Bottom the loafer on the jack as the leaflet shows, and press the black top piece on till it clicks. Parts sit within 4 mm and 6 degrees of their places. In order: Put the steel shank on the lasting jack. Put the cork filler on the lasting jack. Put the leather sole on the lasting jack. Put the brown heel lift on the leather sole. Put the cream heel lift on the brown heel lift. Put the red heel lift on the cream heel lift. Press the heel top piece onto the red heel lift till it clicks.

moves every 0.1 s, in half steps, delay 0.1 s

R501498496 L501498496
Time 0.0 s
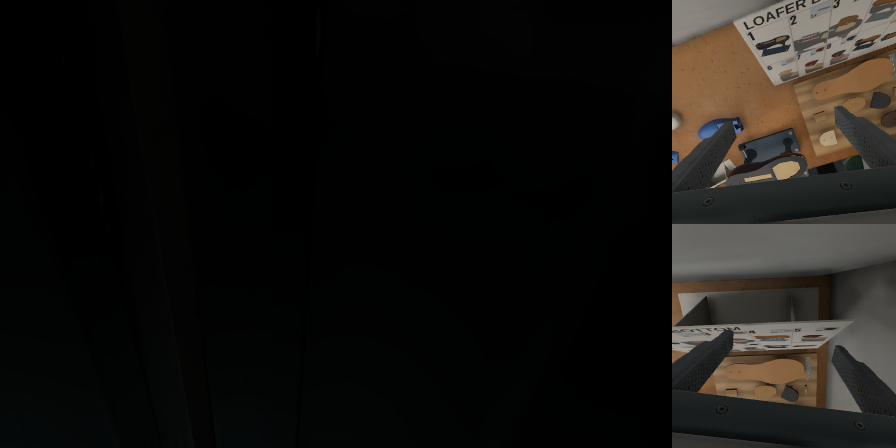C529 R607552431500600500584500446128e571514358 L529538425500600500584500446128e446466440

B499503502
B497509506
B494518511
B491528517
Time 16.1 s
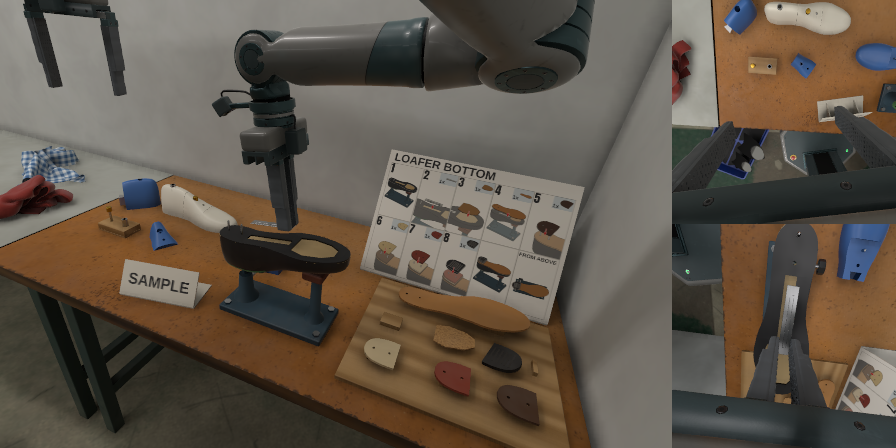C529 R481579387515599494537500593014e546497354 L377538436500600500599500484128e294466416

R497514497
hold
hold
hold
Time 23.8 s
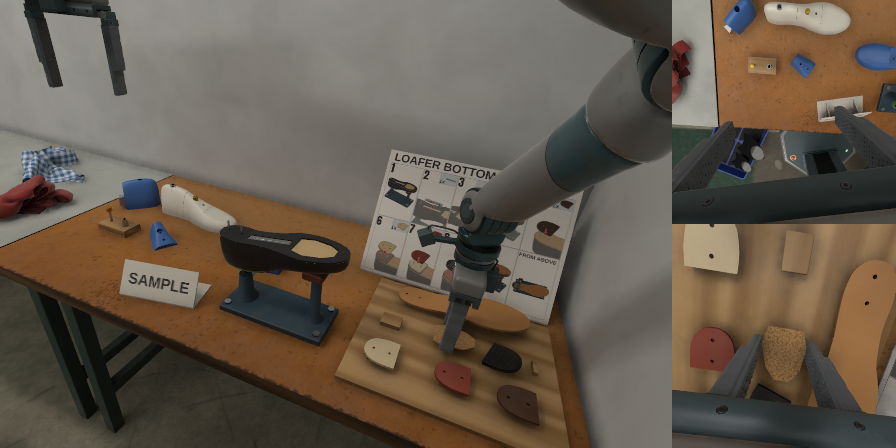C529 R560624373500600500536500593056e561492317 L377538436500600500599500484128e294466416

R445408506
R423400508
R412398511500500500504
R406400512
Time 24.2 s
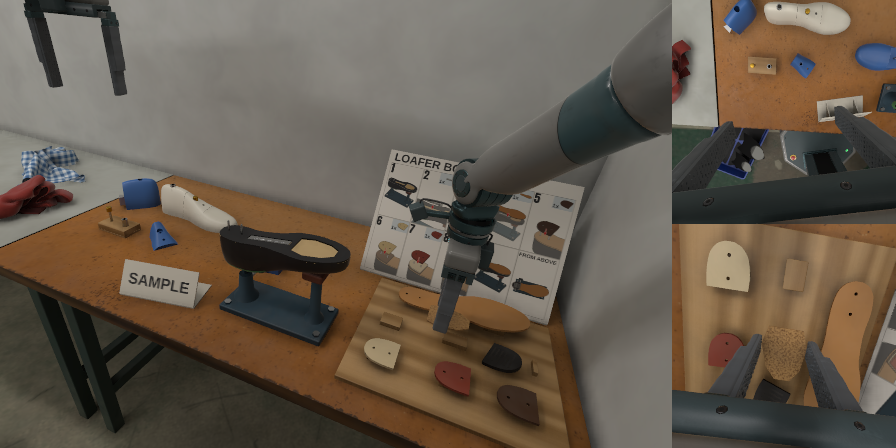C529 R553611374500600501536499593057e564485313 L377538436500600500599500484128e294466416

R403400513
R401400512e504476509
R399402512e502480517
R395408513e499488527
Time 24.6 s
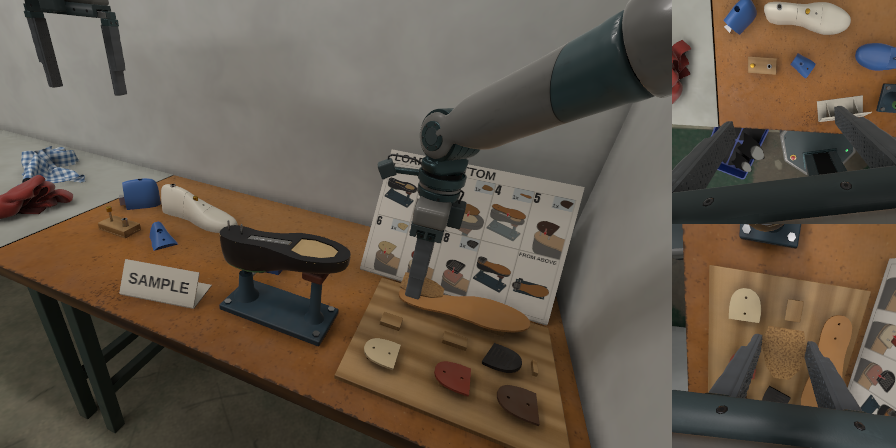C529 R538595377500600501536499593056e565480311 L377538436500600500599500484128e294466416

R391416514e496498536
R382430515
R375446516
R371470517
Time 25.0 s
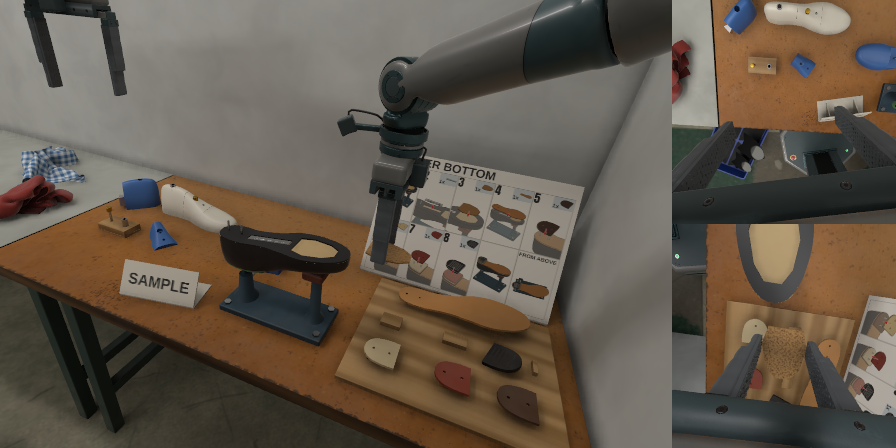C529 R521581379500600501536499593056e565478315 L377538436500600500599500484128e294466416

R374492515
R386508515
R404516511499502502500
R431520508
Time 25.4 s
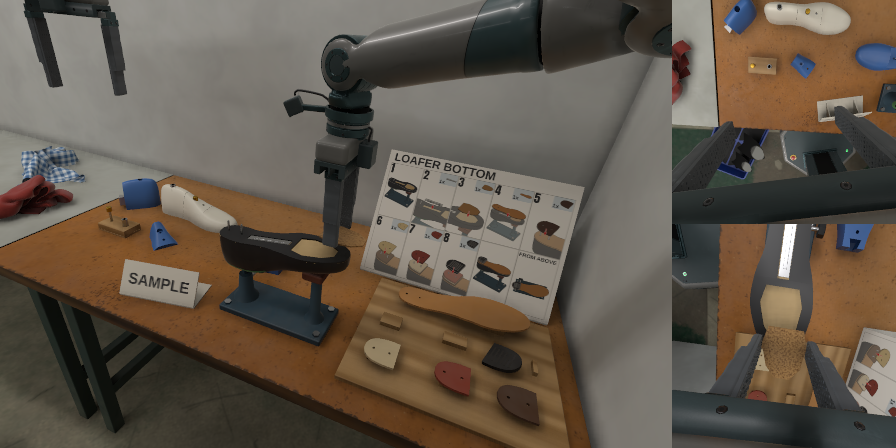C529 R501578382500600500536499593056e561485328 L377538436500600500599500484128e294466416

R455522504
R477516500
hold
hold
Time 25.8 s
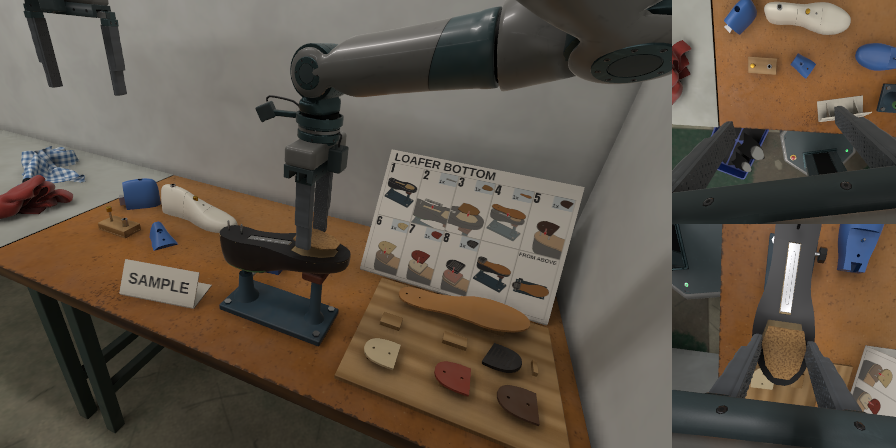C529 R492582384500600500537500593056e558490334 L377538436500600500599500484128e294466416

hold
hold
R498506499494496492500
R498514499490494485500
R498518499
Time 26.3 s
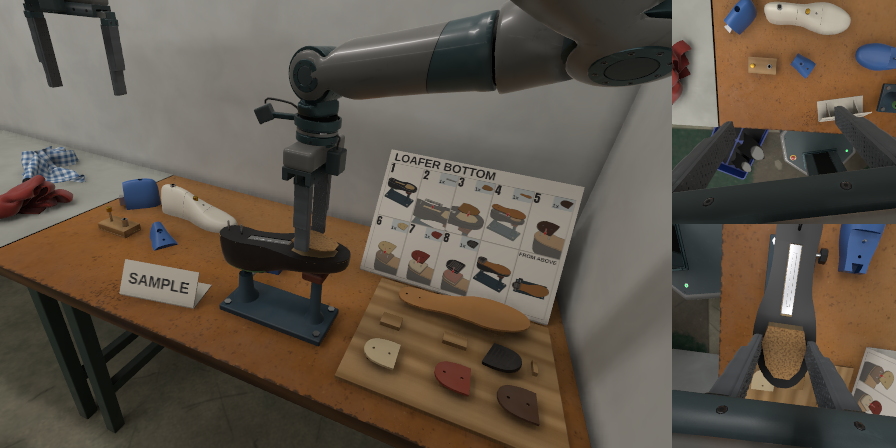C529 R492582383500600500537500593056e557491335 L377538436500600500599500484128e294466416

R498516499494498490500
hold
hold
hold
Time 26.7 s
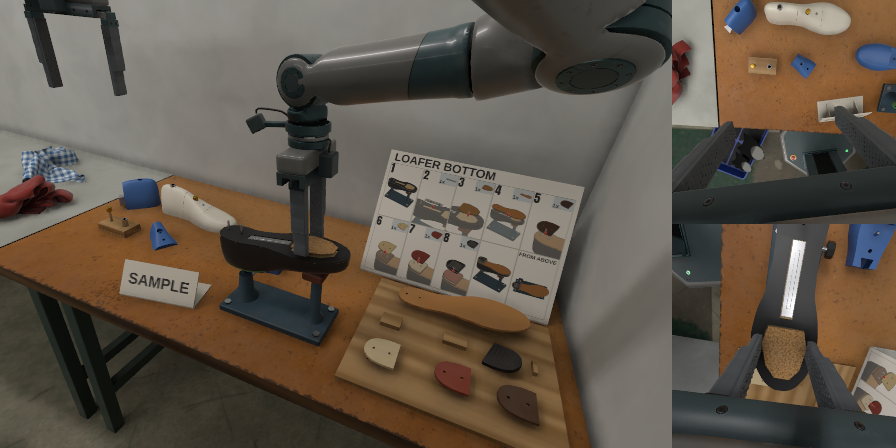C529 R491585384506600495535502594056e554494340 L377538436500600500599500484128e294466416

hold
hold
R498498499500500500510
R499498498500500500509
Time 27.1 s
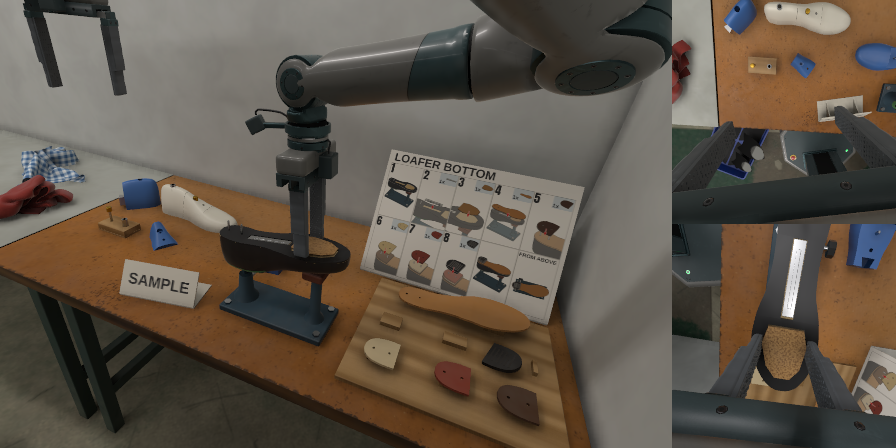C529 R492585383506600495535502594056e554494340 L377538436500600500599500484128e294466416

R499498498
hold
hold
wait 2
R504476501e505482505
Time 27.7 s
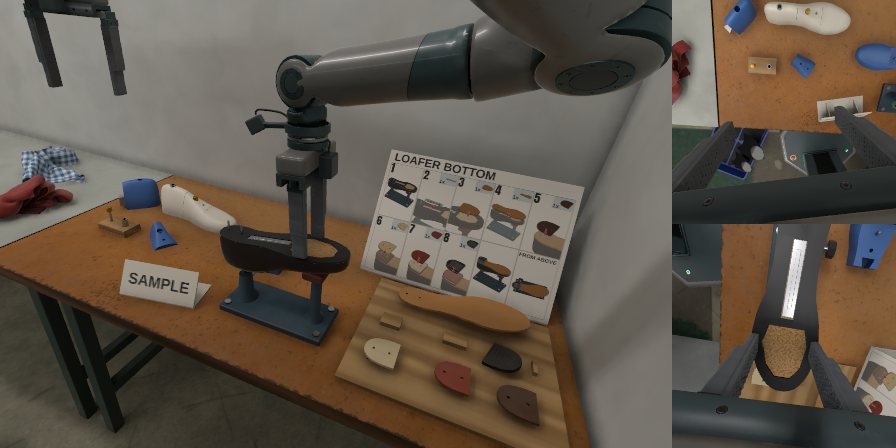C529 R491585383506600495535502594065e554494340 L377538436500600500599500484128e294466416

R514454504500500500510
R551446512502500501500
R589456516
R625478522501502502500
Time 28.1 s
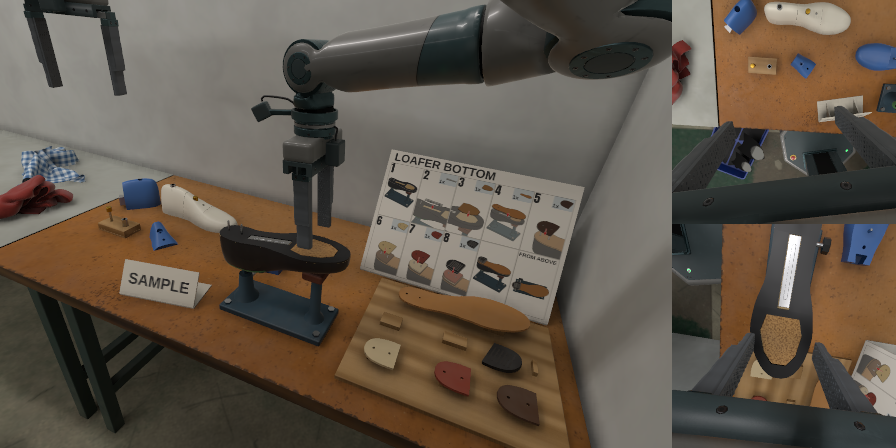C529 R496580385506600496535502594075e556490339 L377538436500600500599500484128e294466416

R639498523503502503500
R640522526503502505500
R636542525503502503500
R628562525503502503500
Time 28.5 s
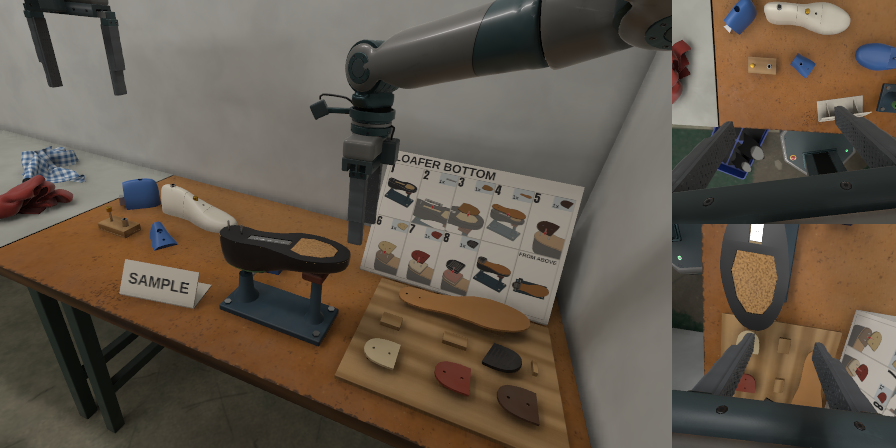C529 R517580389504600497536502593075e562483328 L377538436500600500599500484128e294466416

R623576521
R616586521503502503500e496516499
R615592519e492522508
R611592520506502502500
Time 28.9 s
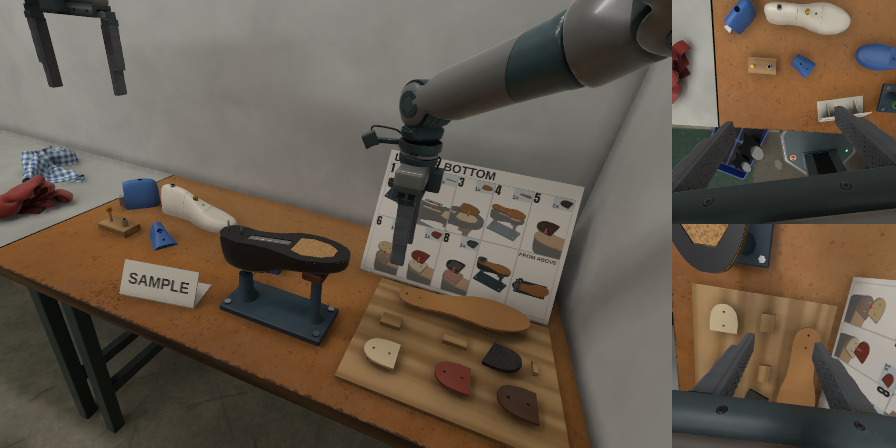C529 R537592392502600497537502593075e563483324 L377538436500600500599500484128e294466416

R604592520506500502500
R591588516
R571580513504500501500
R545566508
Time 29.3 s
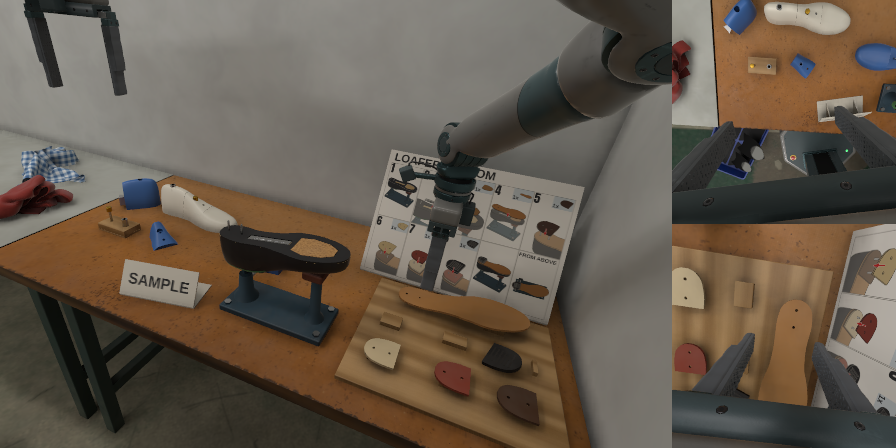C529 R554608396500600499537501593075e560489327 L377538436500600500599500484128e294466416

R524552504
R508530500
R500514500
hold
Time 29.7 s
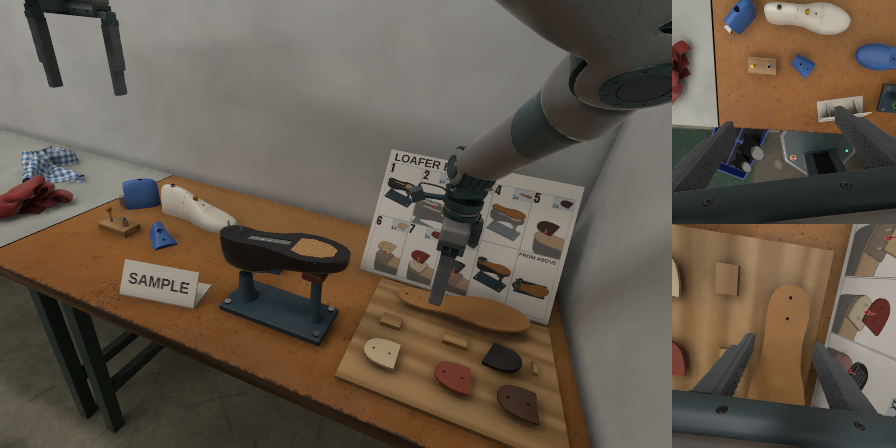C529 R559616397499600500537500593075e558495330 L377538436500600500599500484128e294466416

hold
R499498498
hold
R499506498501500498492
R499522498
R499536498
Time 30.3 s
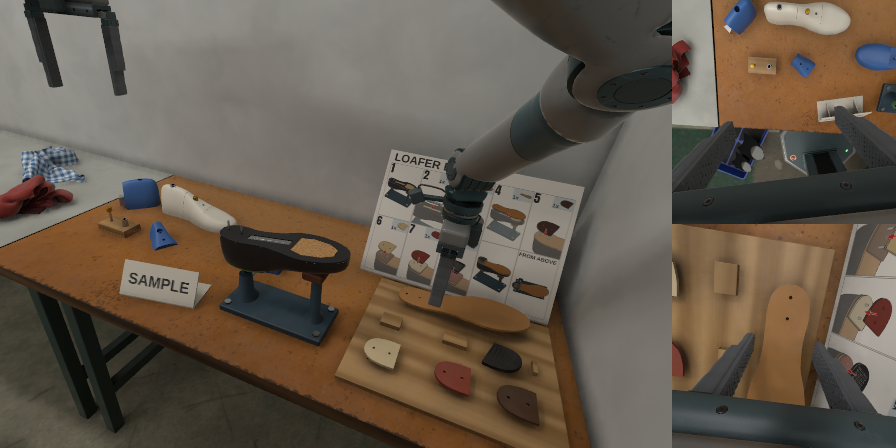C529 R559616397500600500537500593067e557495330 L377538436500600500599500484128e294466416

R499540498500500500500
R498532499
R501522498
hold
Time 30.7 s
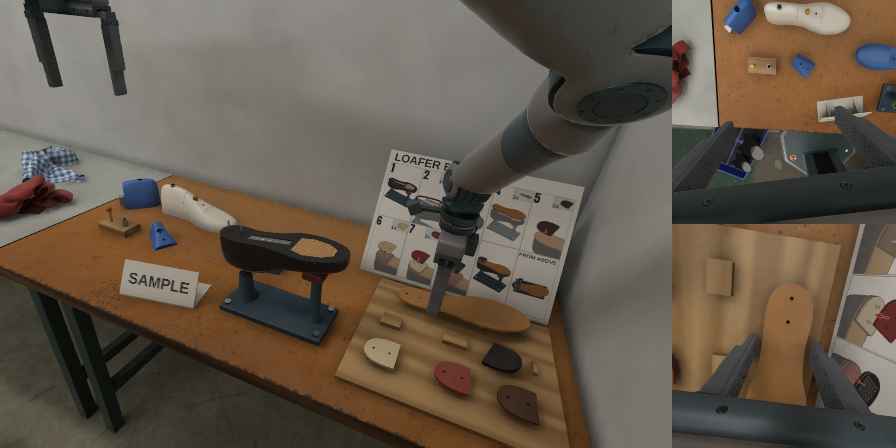C529 R559623396500600500537500593067e555499332 L377538436500600500599500484128e294466416

R499504498
hold
hold
R498498499500500500479
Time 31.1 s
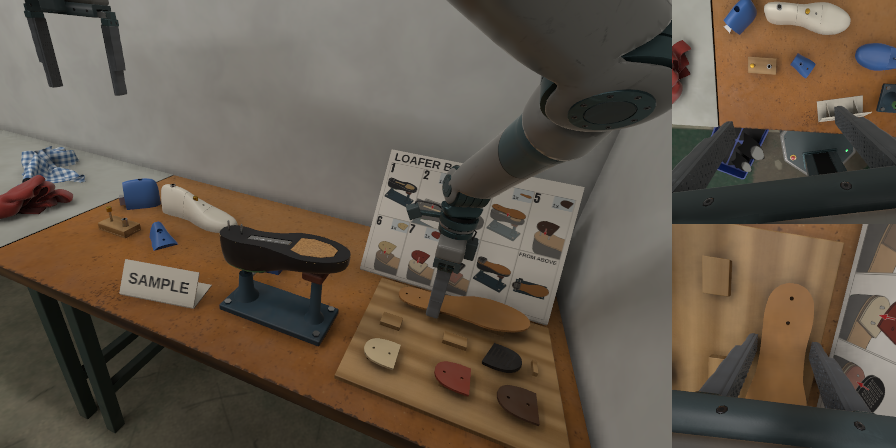C529 R559624396500600500537500593067e554500332 L377538436500600500599500484128e294466416

hold
hold
hold
hold
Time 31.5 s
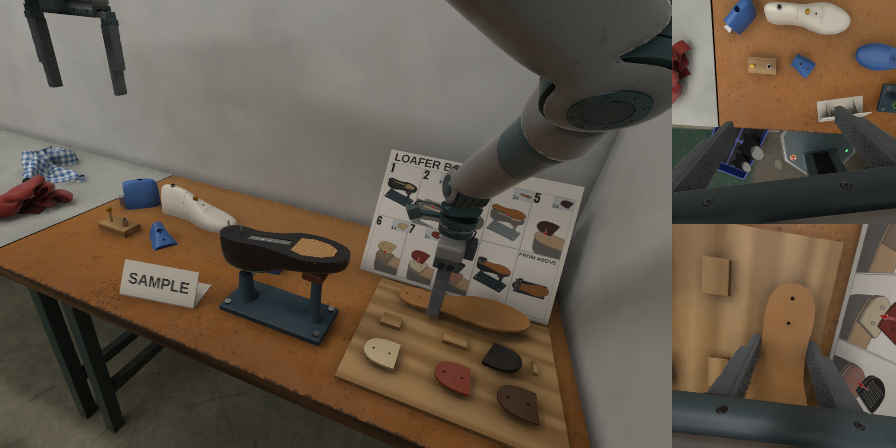C529 R559624397500600500537500593058e554500332 L377538436500600500599500484128e294466416

hold
R495474496
R488448497e517466492
R474416497
R454394496
R435382495
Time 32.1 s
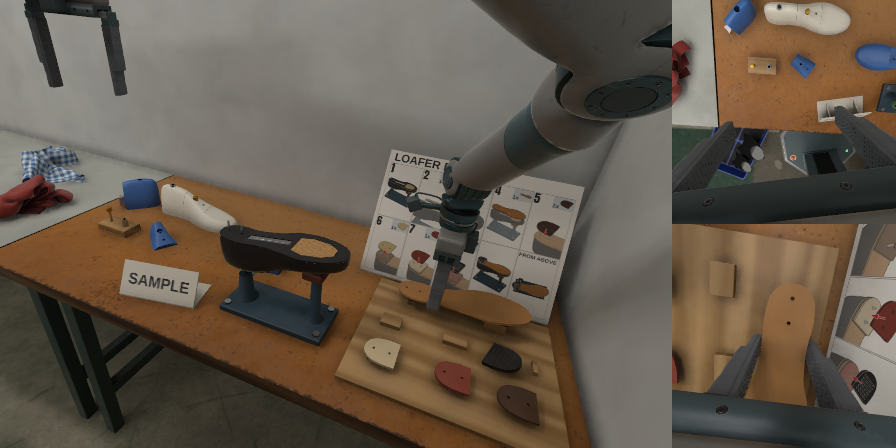C529 R558618397500600500537500593058e557496330 L377538436500600500599500484128e294466416

R425378494
R421378495
R417380494
R408386494
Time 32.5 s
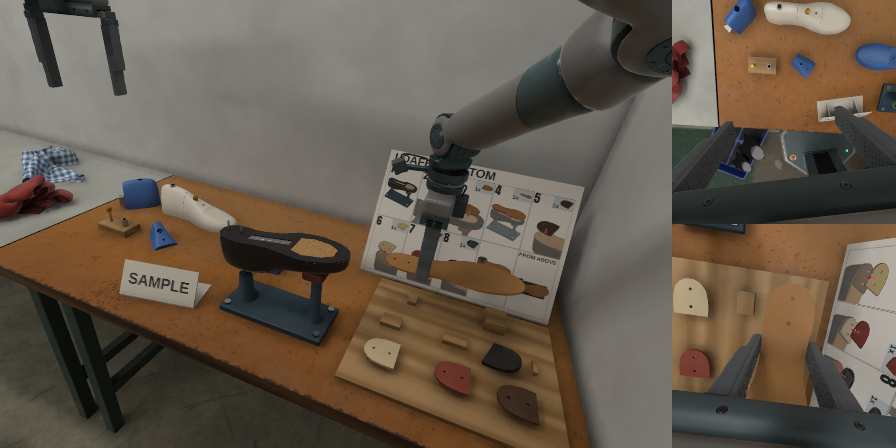C529 R547600396501600501537499593058e561486325 L377538436500600500599500484128e294466416

R398396493
R384412493e501480519
R374430493
R365452492
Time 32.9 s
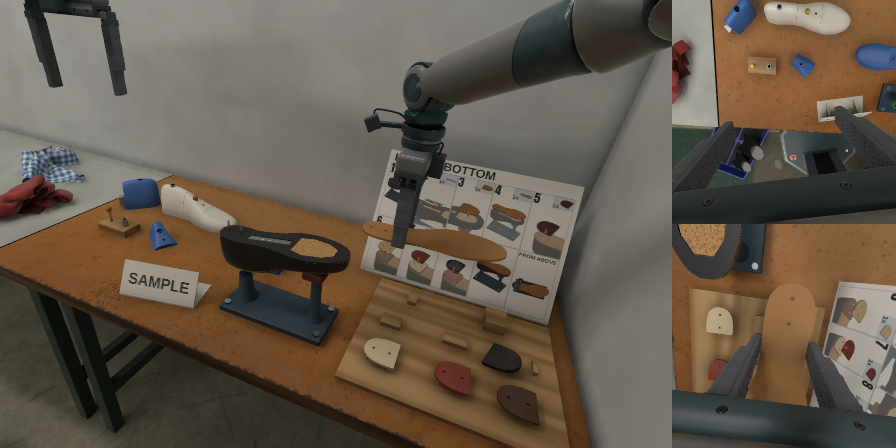C529 R532583395500600501537499593058e563481323 L377538436500600500599500484128e294466416

R359472493
R355488492
R353498491
R353504491
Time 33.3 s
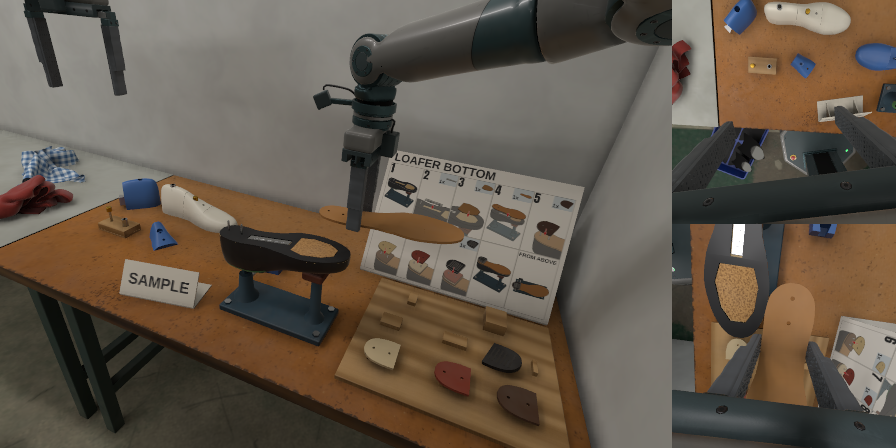C529 R510577394500600500537500593058e561483331 L377538436500600500599500484128e294466416

R355506492e449546590
R357506492
R363506492500498500500
R378508492
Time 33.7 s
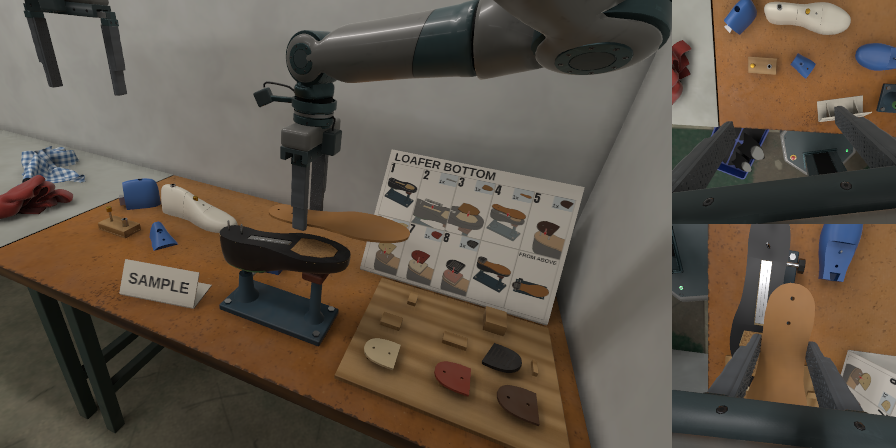C529 R487578393500600500537500593058e553491344 L377538436500600500599500484128e294466416

R396512492
R425518494
R454522496
R476518496
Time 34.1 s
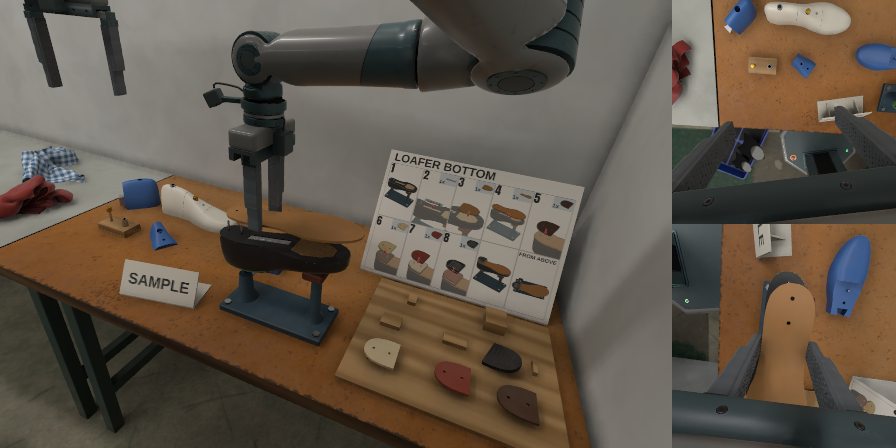C529 R469580393500600500537500593058e544498356 L377538436500600500599500484128e294466416

R490510497
hold
hold
hold
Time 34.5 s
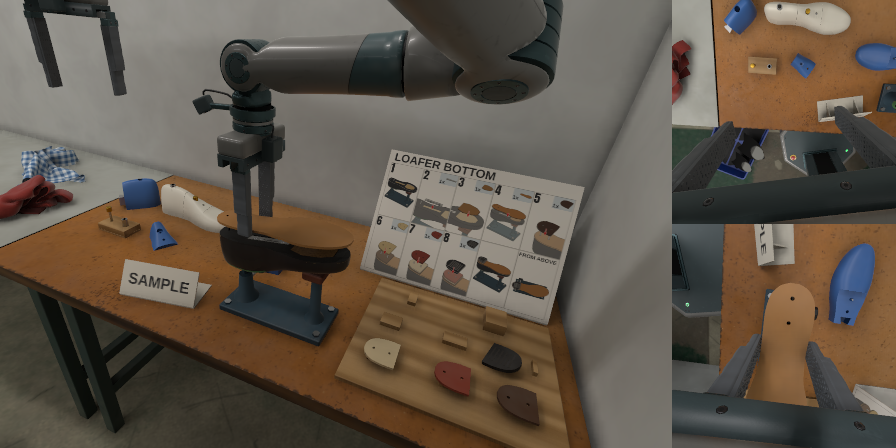C529 R466583393500600500536500593058e542500357 L377538436500600500599500484128e294466416

hold
hold
R501498498
R501500498
hold
hold
R501498498
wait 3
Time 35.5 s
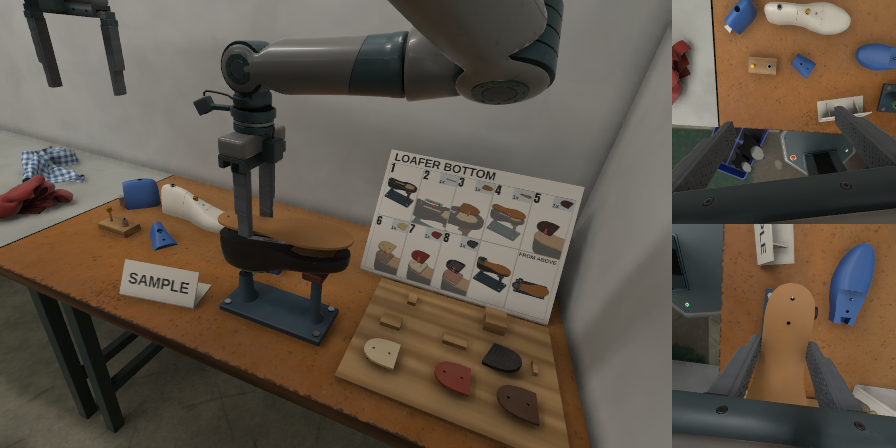C529 R467583393500600500536500593058e542501357 L377538436500600500599500484128e294466416

R501500498
R501504498
R501510498
R499512498
R499512498
R499512498
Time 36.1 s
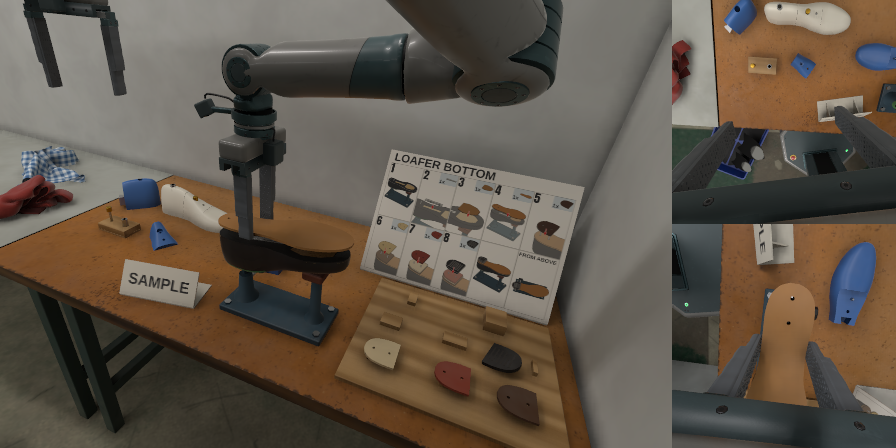C529 R467584393500600500536500593058e542501357 L377538436500600500599500484128e294466416

R501512498
R501512498
R501512498
R501514498
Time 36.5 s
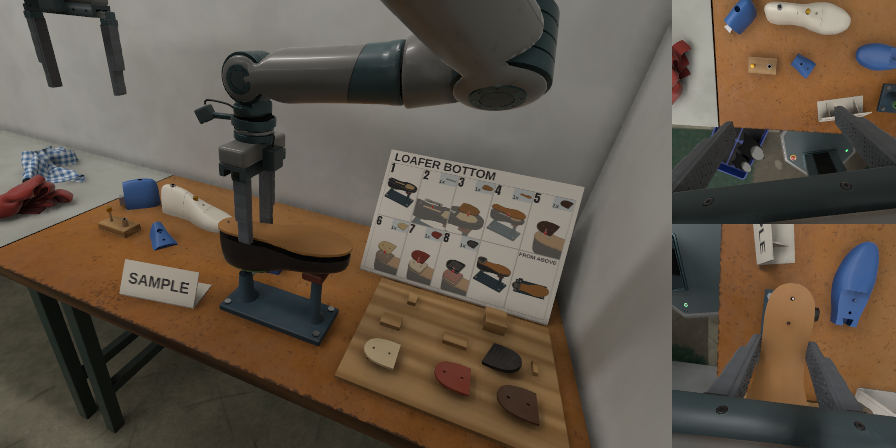C529 R467587393500600500536500593058e541502356 L377538436500600500599500484128e294466416

R501514498
R501512498
hold
R501506498500500500510
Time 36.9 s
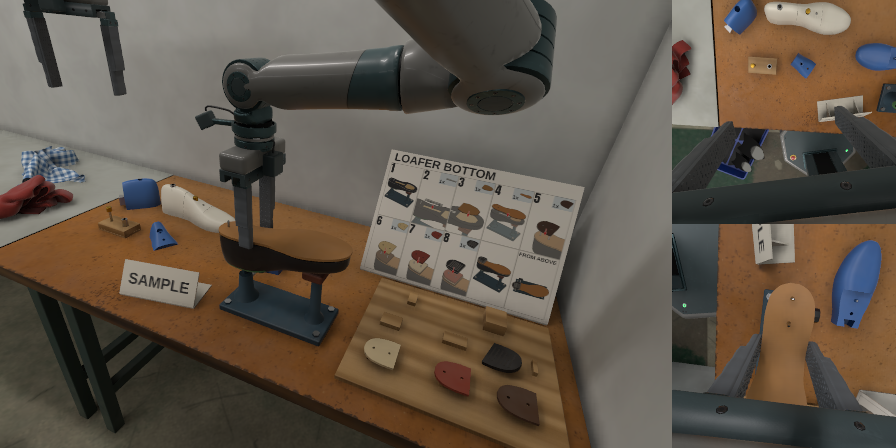C529 R467589393500600500536500593058e541503356 L377538436500600500599500484128e294466416

R501506498500500500509
R501498498
hold
hold
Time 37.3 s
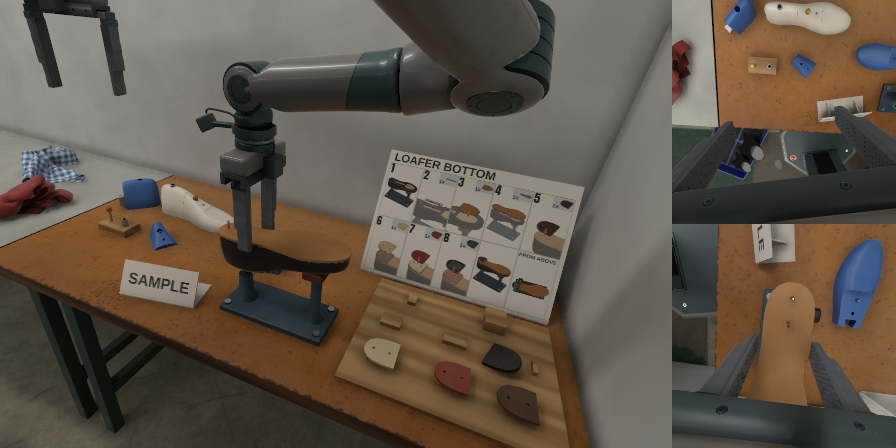C529 R467590393500600500536500593067e541504356 L377538436500600500599500484128e294466416

R499496498
hold
hold
R499476498
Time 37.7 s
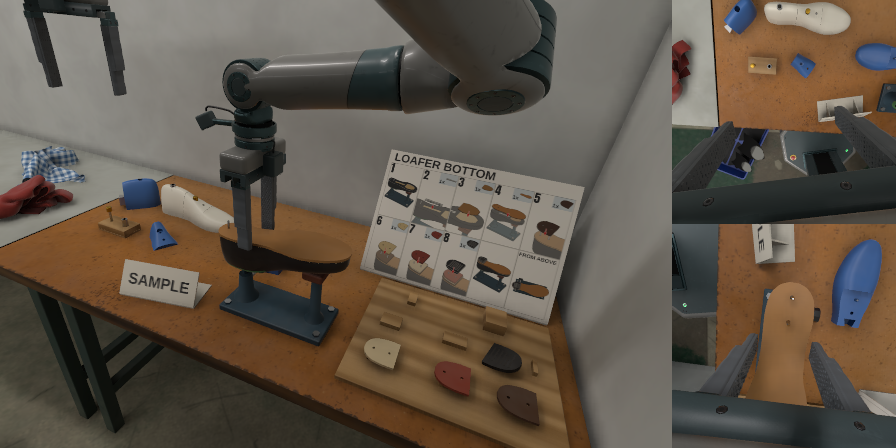C529 R467589393500600500536500593067e541503356 L377538436500600500599500484128e294466416

R503454497500502500511
R529438485500512500500
R560440471500522500500
R591456454500532500500
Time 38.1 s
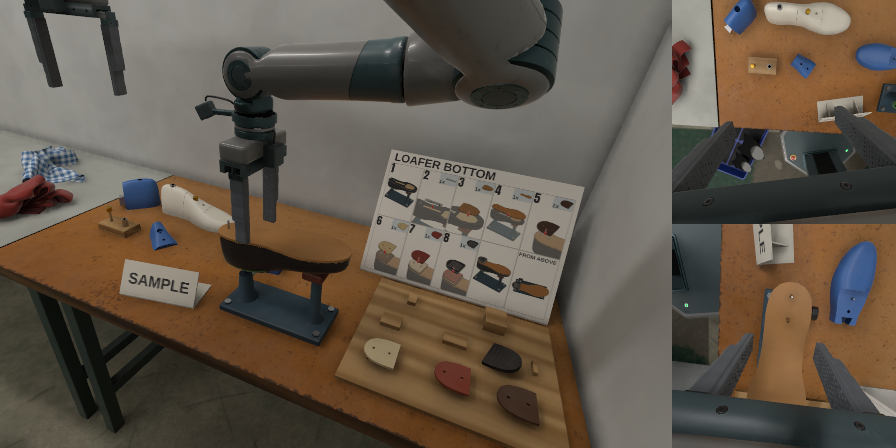C529 R468584393500600500538500593078e543501356 L377538436500600500599500484128e294466416

R607472448500540500500
R615484442500546500500
R617490443500548500500
R617492443500548500500
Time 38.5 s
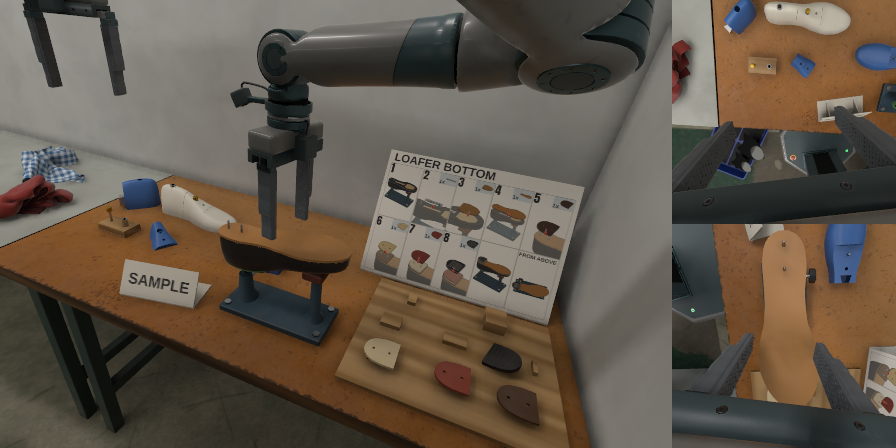C529 R483578385500600500556500583078e554494341 L377538436500600500599500484128e294466416

R617498443500548500500
R617504445500548500500
R615512444500548500500
R615518444500548500500
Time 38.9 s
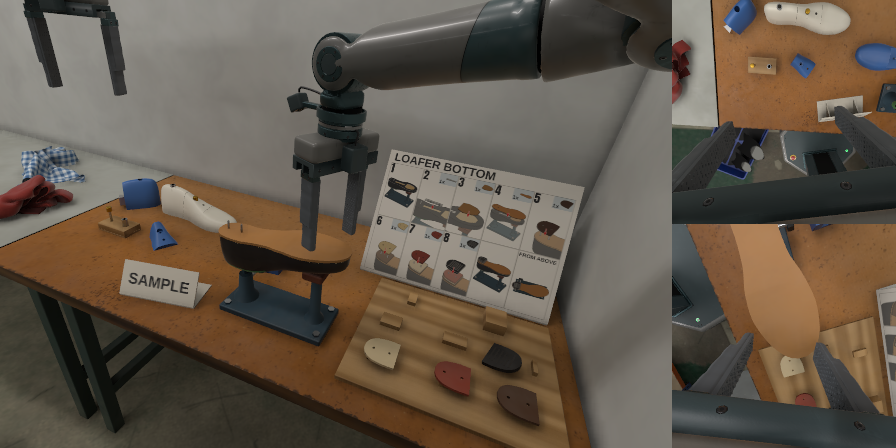C529 R502578376499600500576500565078e563485321 L377538436500600500599500484128e294466416

R612524446501548498500
R612532446501548498500
R610540447500546500500
R608546446500548500500
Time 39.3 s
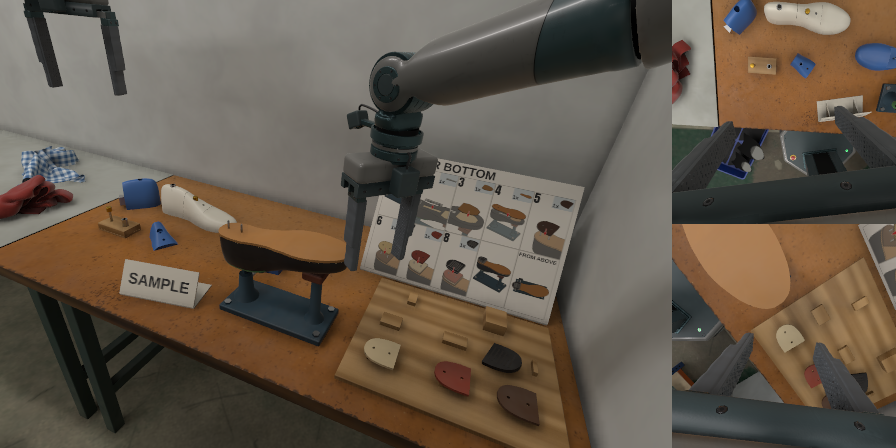C529 R521582368500600500591500542078e566477306 L377538436500600500599500484128e294466416

R607550448500548500500
R605552448501548498500
R605552448501548498500
R605552448501546498500
